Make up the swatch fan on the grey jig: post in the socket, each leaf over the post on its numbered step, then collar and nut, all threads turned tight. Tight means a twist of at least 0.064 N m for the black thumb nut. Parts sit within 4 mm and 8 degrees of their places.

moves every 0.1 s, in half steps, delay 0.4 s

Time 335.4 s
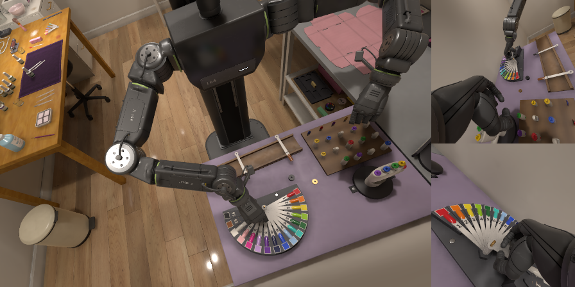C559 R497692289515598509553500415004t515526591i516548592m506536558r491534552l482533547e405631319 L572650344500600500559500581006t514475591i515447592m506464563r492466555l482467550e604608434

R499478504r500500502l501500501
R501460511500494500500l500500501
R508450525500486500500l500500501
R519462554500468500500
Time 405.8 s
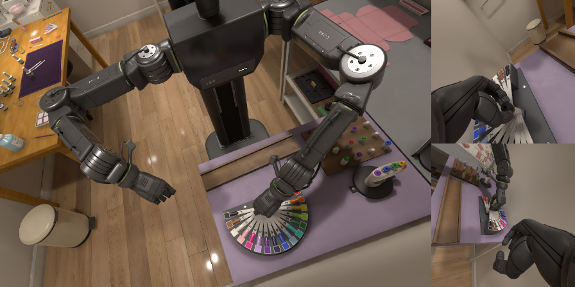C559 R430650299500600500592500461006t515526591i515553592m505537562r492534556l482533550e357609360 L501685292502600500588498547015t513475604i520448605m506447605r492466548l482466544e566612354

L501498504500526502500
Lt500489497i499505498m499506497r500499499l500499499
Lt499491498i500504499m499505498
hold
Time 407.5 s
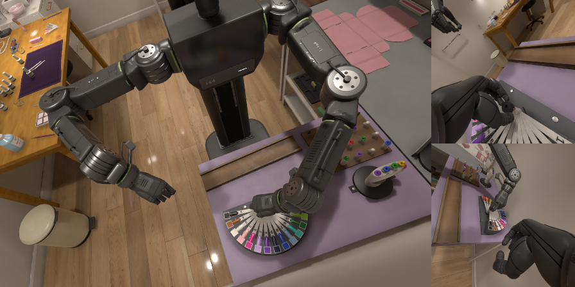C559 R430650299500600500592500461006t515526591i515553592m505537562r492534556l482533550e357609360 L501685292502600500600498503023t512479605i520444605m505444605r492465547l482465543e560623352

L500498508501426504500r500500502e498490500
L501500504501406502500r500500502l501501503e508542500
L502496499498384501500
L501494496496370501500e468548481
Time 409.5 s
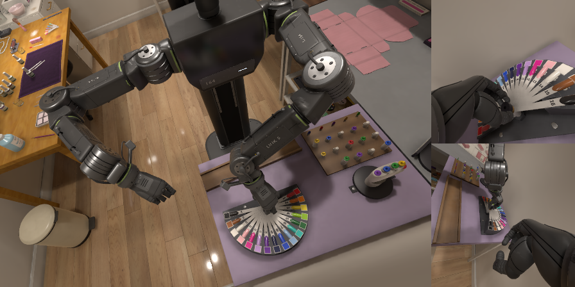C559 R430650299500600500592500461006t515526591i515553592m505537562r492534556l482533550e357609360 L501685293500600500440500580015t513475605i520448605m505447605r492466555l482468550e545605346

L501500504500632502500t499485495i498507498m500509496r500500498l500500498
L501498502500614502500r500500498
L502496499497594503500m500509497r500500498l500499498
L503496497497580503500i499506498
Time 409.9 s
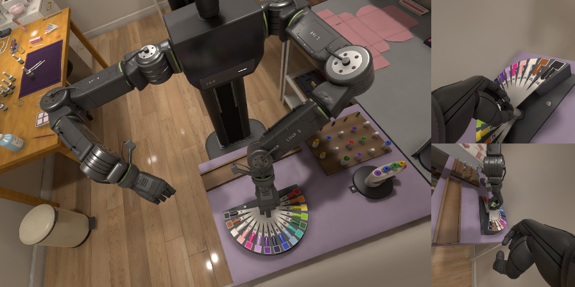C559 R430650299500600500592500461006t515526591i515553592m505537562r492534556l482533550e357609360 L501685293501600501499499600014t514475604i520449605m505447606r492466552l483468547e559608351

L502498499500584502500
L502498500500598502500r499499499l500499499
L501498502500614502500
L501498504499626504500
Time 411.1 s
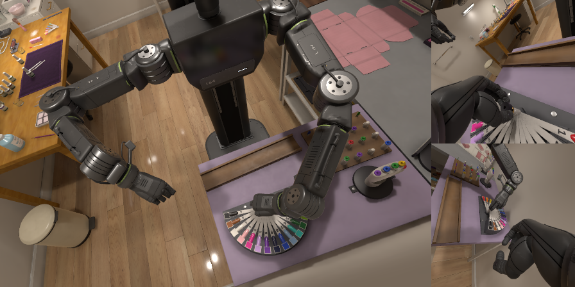C559 R430650299500600500592500461006t515526591i515553592m505537562r492534556l482533550e357609360 L501685293499600500597501477014t513475604i520449605m505447606r492465547l482465543e553625350

L501498502500496498500t500498500i500501500m500502500r500499500
L501498502500494500500t500501500i500499500m500499500r500501500
L501498502500486500500t500501500i500499500m500499500r500501500
L501500502498452500500t500501500i500498500m500498500
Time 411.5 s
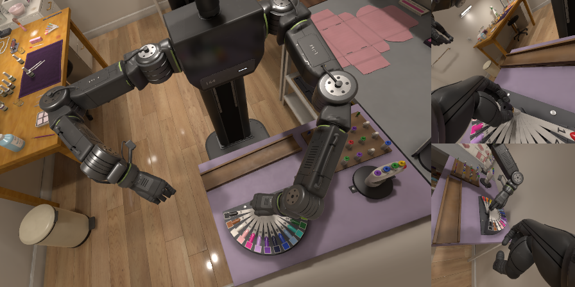C559 R430650299500600500592500461006t515526591i515553592m505537562r492534556l482533550e357609360 L501685293499600500597501475014t513474604i520449605m505447606r492465547l482465543e552625350

L501500502499410498500t500502500i500497500m500497500e576472526
L503498503498382500500t500505499i500494499m500494499r500500501l500500501
L501498504500374502500t500504500i500495500m500496499l500500503e552402515
L499496506499390506500i500496500r500501505l500501503
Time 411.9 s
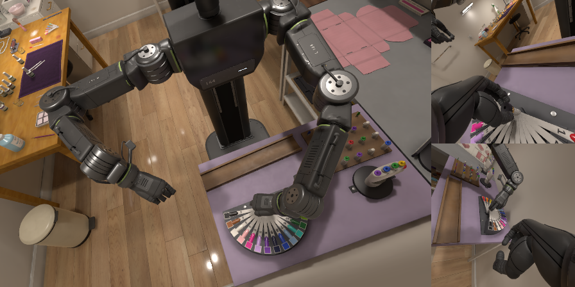C559 R430650299500600500592500461006t515526591i515553592m505537562r492534556l482533550e357609360 L501685293500600500598500482018t513477605i520447605m505445606r492465547l482465543e556624351

L499496506499410504500r500501504l501503503e472382487
L499498506499426504500l501502503e468416490
L500498506501428502500r500500502l500501503e487478495
L501500504500410502500
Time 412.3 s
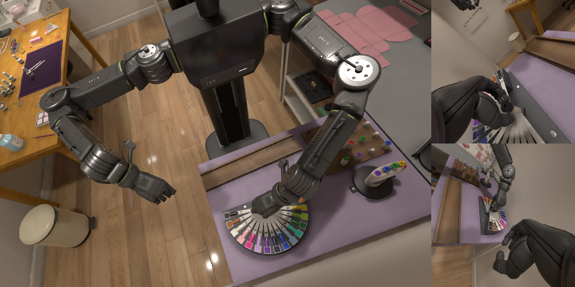C559 R431650299500600500592500461006t515526591i515553592m505537562r492534556l482533550e357609360 L501685292503600500592498539026t512480604i520442605m505440606r492465548l482465544e566616354

L502496500498386501500r500500502
L501494496496370501500r500500502l501500501
L499494496496364501500e443540473
L500496498498364500500r500500501e414522465
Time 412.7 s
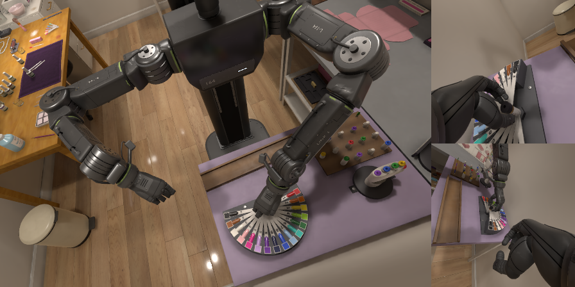C559 R430650299500600500592500461006t515526591i515553592m505537562r492534556l482533550e357609360 L501685293501600501562499579028t512481605i520441605m505440605r492466552l482467548e562601353

L500498500499372498500t500496500i500502500m500503500e399500466
L501496504499410498500t500494500i500504500m500505500e417486477
L501498504t500494500i500504500m500505500
Lt500495500i500505500m500506500e474480495
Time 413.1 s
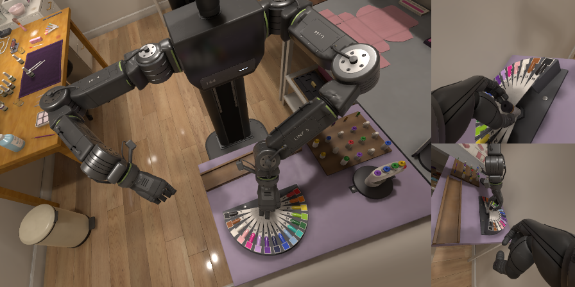C559 R430650299500600500592500461006t515526591i515553592m505537562r492534556l482533550e357609360 L501685293499600501484499599028t512481605i520441605m505440605r492466555l482467550e556610349

Lt500495500i500505500m500506500
Lt500499499i500505500m500501499
Lt500497499i500501500m500502499
Lt501490497i499502499m500504498
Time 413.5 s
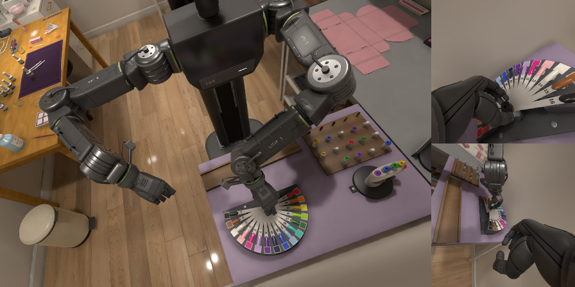C559 R430650299500600500592500461006t515526591i515553592m505537562r492534556l482533550e357609360 L501685293500600500440500580019t513476605i520444605m505444606r492466555l482467550e546607346

L501498502500508500500t501485496i499504498m500507498r500500498l500500498
L501498502500546500500t501487497
L501498502500588500500r500500497e574512519
L501500504500620500500i499505499l501500498e603522533
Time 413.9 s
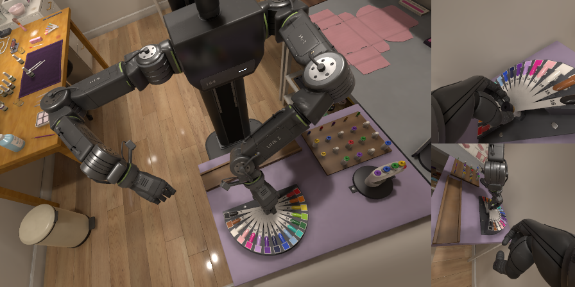C559 R430650299500600500592500461006t515526591i515553592m505537562r492534556l482533550e357610360 L501685292500600500439500579017t513476605i520447606m505446606r492466555l482467550e545606346

L503500505500632502500t500487496i499506498m499508497r500500498e605528540
L503500505500636502500t500486495i499507498r500500498l501500498
L503500505501634502500t501484495m499509497r500500498l500500498
L501498502500618502500i499507498r500500498l500500498
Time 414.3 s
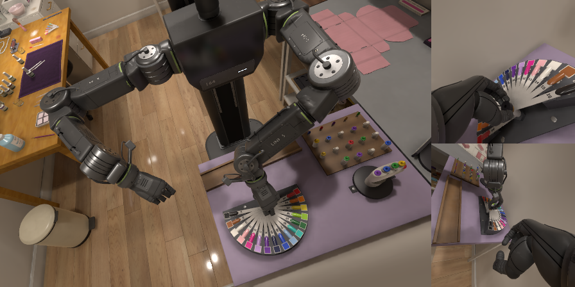C559 R430650299500600500592500461006t515526591i515553592m505537562r492534556l482533550e357609360 L500685292500600501468500595015t513474605i520447605m506446606r492466553l482467548e555607349

L502498499497596503500r500500498l500500498
L501498496497582503500t500484495r500499498e513538505
L502498499498584501500
L502498500500598502500
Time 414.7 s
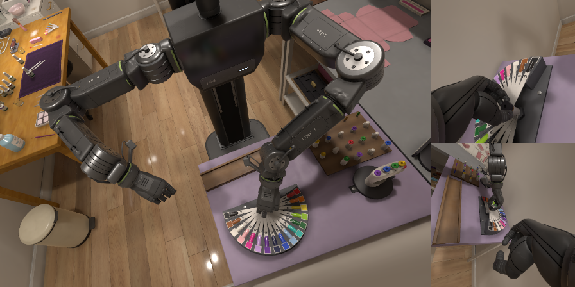C559 R431650299500600500592500461006t515526591i515553592m505537562r492534556l482533550e357609360 L501685293501600502538498593014t513474605i520447605m505447606r492467551l483467546e564607353

L501498502500614502500e467592492
L501498504501626502500m500508496r499499499l500499499
L499498506499620504500
L497498505499582504500
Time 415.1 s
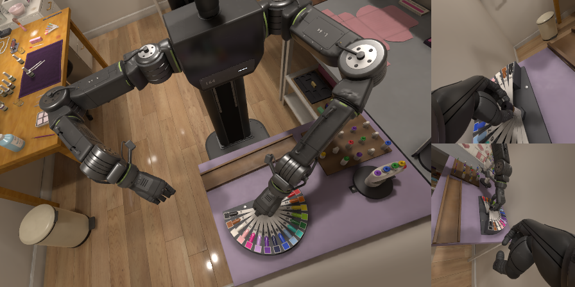C559 R430650299500600500592500461006t515526591i515553592m505537562r492534556l482533550e357609360 L501685292501600500581499559014t513474605i520447605m505447606r492466548l483467544e566610354

hold
L501498504
hold
Lt499485495r500499499l500499500
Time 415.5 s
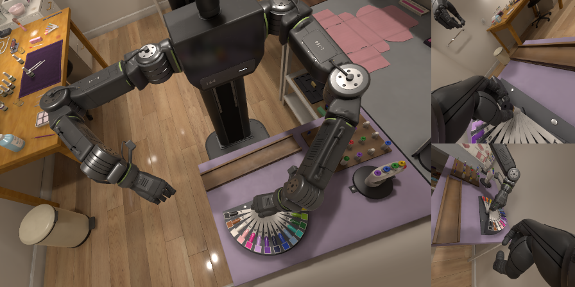C559 R430650299500600500592500461006t515526591i515553592m505537562r492534556l482533550e357609360 L501685292500600500599500485014t513474605i520447605m505447605r491465547l482466543e554625350

hold
Lt499490497i499505499m500505498r500499500
L501498502500498500500t500498500i500501500m500501500r500501500l500501500
L501498502500496500500t500501500i500499500m500499500
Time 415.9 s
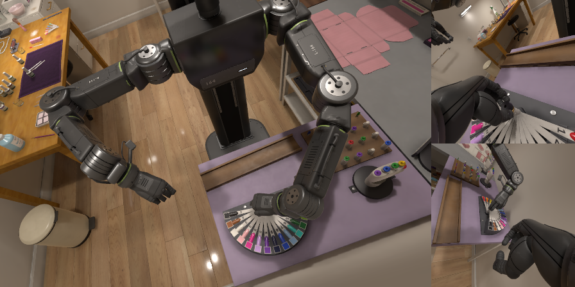C559 R430650299500600500592500461006t515526591i515553592m505537562r492534556l482533550e357609360 L501685293500600500597500476014t513474605i520447605m505447605r491465547l482466543e553625350

L501498502500494500500t500501500i500498500m500499500
L501498502500482500500t500501500i500498500m500498500e515492504
L501500502500442500500t500502500i500497500m500498500
L501500502500404500500t500506500i500495500m500495500r500500501l501500501
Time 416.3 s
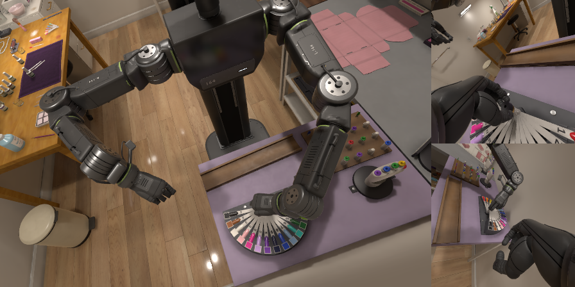C559 R430650299500600500592500461006t515526591i515553592m505537562r492534556l482533550e357609360 L501685293500600500597500476015t513475605i520447605m505447606r492464547l482466543e553625350

L503498503498378500500i500496500r500501505l501500502e575440523
L499496504498378501500t500503499m500497499r500501504l501501505e539394508
L497496505497396503500
L499496506499418504500r500499504e466382487
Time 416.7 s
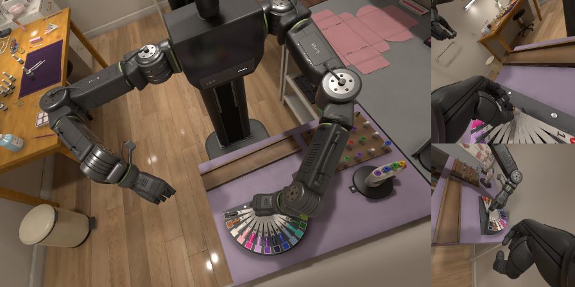C559 R430650299500600500592500461006t515526591i515553592m505537562r492534556l482533550e357609360 L501685292501600500600499497021t513477605i520444605m505444606r492465547l482466543e560623353

L503498505501430504500e462420488
L500498506501434502500m501500500l500500502e486474497
L500500506501416502500r500500502e510536501
L502498500498390501500
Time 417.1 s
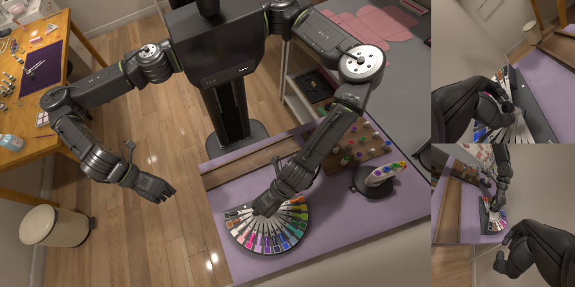C559 R430650299500600500592500461006t515526591i515553592m505537562r492534556l482533550e357609360 L501685292502600500579499561028t513481604i520440605m505440605r492466551l482467548e563603353

L501494494496372501500e487572488
L501492496494364500500
L500496500496364499500e427538471
L500498502499370498500t500499500i500503500m500502500e400498464
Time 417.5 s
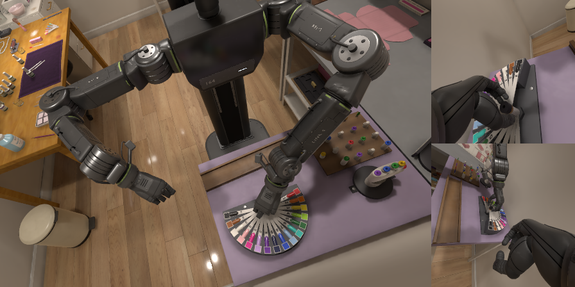C559 R430650299500600500592500461006t515526591i515553592m505537562r492534556l482533550e357609360 L501686294501600502545498589028t513481604i520440605m506440605r492466555l482467549e563604353

L500498502500406498500t500496500i500506500m500504500e411478475
Lm500504500e442472485
Lt500496500i499506500m500504500
Lt500497500i499506500m500504500e486482498
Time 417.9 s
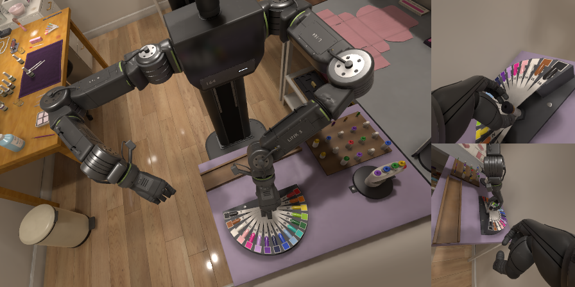C559 R430650299500600500592500461006t515526591i515553592m505537562r492534556l482533550e357609360 L501685293499600500467500594028t513481604i520440605m506440605r492466555l482467550e552611348

Lt500497500i500506499m500504500
Lt500501500i500501499m500505500
Lt500497499i500502499m500501499
L501498502500506500500t501490498i499504499m499502499r500500498l500499499
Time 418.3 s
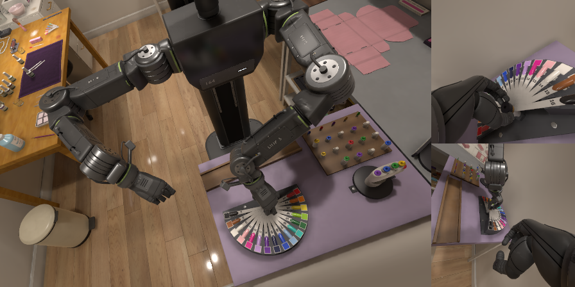C559 R430650299500600500592500461006t515526591i515553592m505537562r492534556l482533550e357609360 L501685292500600500439500580019t513477604i520446606m506445605r492466556l482467550e546607346

L501498502500540500500t501487497i499505499l501500498
L501500502500584500500t501489498i499505499m500504499r500500497l501500498e572512518
L501500504500618500500t500490497i499507498m500506498l501500498e598522529
L503500505500632502500t500489497i499508498m500507497r500500498l500500498
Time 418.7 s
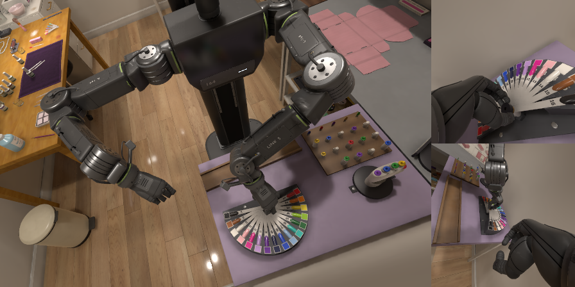C559 R430650299500600500592500461006t515526591i515553592m505537562r492534556l482533550e357610360 L501685292500600500439500580017t513479604i520449605m506448605r492466556l482467550e545606346

L505500505500636502500t500487496i498508497r500500498l500500498e571484531
L502500507500634502500m500507497r500500498l500500498
L503498503500616502500r500500498
L502498499497594503500t500486496i499507498r500500498l500499498e503484503
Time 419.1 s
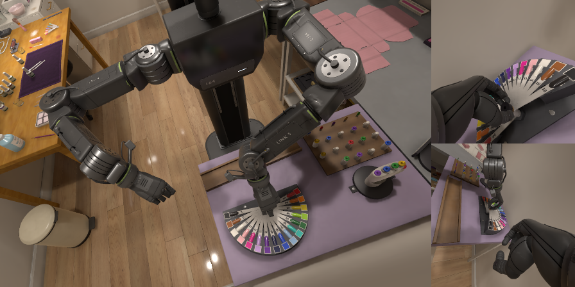C559 R430650299500600500592500461006t515526591i515553592m505537562r492534556l482533550e357609360 L500685292501600501475499597014t514475604i520450606m505447605r492466553l483467547e554607349

L503496495497578503500r500500498
L502498499498576501500
L504498501500590502500
L503498503500606502500r500499499l500499499
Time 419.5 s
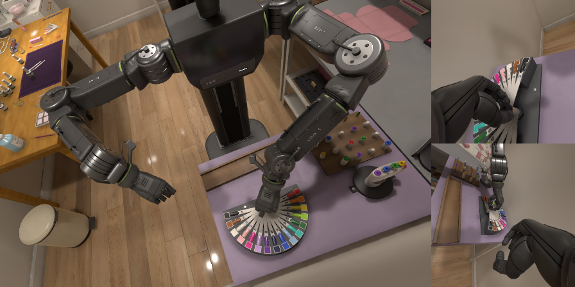C559 R430650299500600500592500461006t515526591i515553592m505537562r492534556l482533550e357609360 L501685293501600502558498582014t513476604i520451605m505448605r492466550l482467545e562601353

L501498502500622502500
L499500504499628504500e407556468
L499498506499598504500
L497498505500554502500r499499499
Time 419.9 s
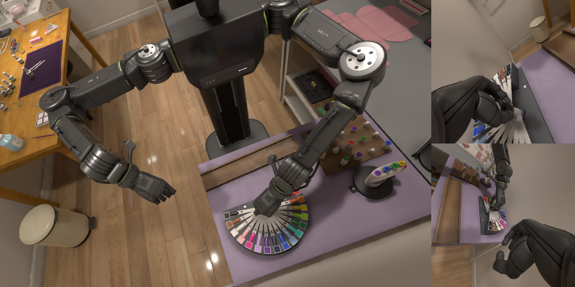C559 R430650299500600500592500461006t515526591i515553592m505537562r492534556l482533550e357609360 L501685292502600500586498551014t513475604i520451605m505447605r492466549l482466544e566612354

L499498504500520500500
hold
hold
hold
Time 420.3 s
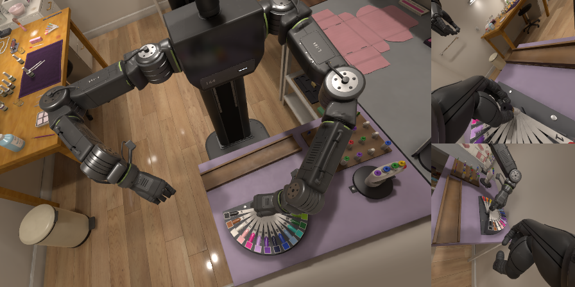C559 R430650299500600500592500461006t515526591i515553592m505537562r492534556l482533550e357609360 L501685293499600500598501480014t513475604i520451605m505447605r492465548l482465543e553624350

L501498502499498498500t500488496i499506498m500506497
L501498502498496500500t500495499i499502499m500503499
L501498502500494500500t500501500i500499500m500499500
L501498502500486500500t500501500i500499500m500499500
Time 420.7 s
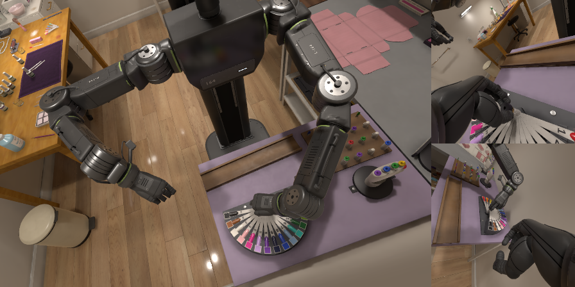C559 R430650299500600500592500461006t515526591i515553592m505537562r492534556l482533550e357609360 L501685293499600500597501475014t513475604i520451605m505447605r491464547l482465543e552624350

L501500502500450500500t500501500i500498500m500498500
L502500500498410500500t500502500i500498500m500498500e577474528
L503498503498382500500t500504500i500495500m500496500
L501496504498376501500t500505500i500492500m500495500r500502502l501502502e548404512
